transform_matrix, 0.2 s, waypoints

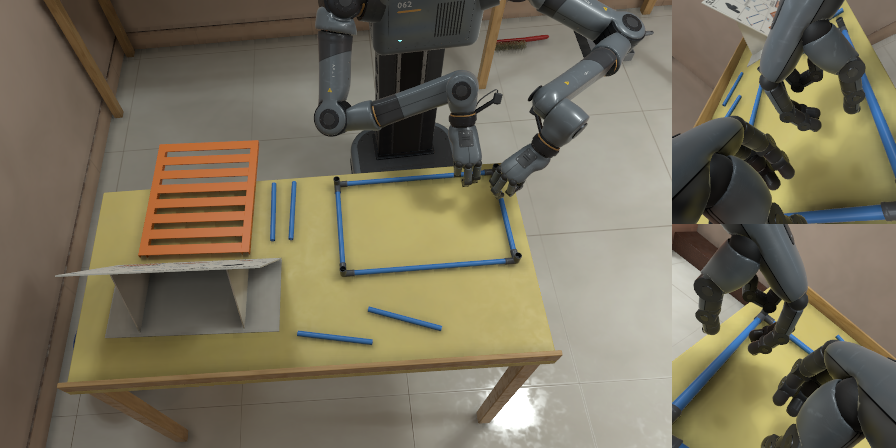R 468 51 861, 0 2 -100, 100 -4 0, 29, tips 17 24 124, 26 69 124, 6 69 125, -13 40 67. L 525 138 865, 1 0 -100, -40 91 0, 35, tips 16 -21 123, 26 -72 125, 6 -72 125, -13 -40 67. Base. Camera 1275 -282 2051, -51 -1 -86, 9 99 -6
right matrix: 0.041 0.999 0.003 0.468 0.999 -0.041 0.021 0.051 0.021 0.002 -1.000 0.861; gripper: 0.029; thumb: 0.017 0.024 0.124; index: 0.026 0.069 0.124; middle: 0.006 0.069 0.125; ring: -0.013 0.040 0.067
left matrix: -0.915 -0.404 0.010 0.525 -0.404 0.915 0.001 0.138 -0.009 -0.003 -1.000 0.865; gripper: 0.035; thumb: 0.016 -0.021 0.123; index: 0.026 -0.072 0.125; middle: 0.006 -0.072 0.125; ring: -0.013 -0.040 0.067
base: 0.000 0.000 0.000

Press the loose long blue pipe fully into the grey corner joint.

right matrix: 0.041 0.999 -0.004 0.436 0.999 -0.041 0.017 0.053 0.017 -0.005 -1.000 0.850; index: 0.025 0.069 0.124; middle: 0.006 0.070 0.125
left matrix: -0.916 -0.402 0.001 0.473 -0.402 0.916 -0.001 0.140 0.000 -0.002 -1.000 0.866; gripper: 0.034; thumb: 0.017 -0.021 0.123; index: 0.025 -0.072 0.125; middle: 0.006 -0.073 0.124; ring: -0.013 -0.040 0.066
base: 0.000 0.000 -0.001
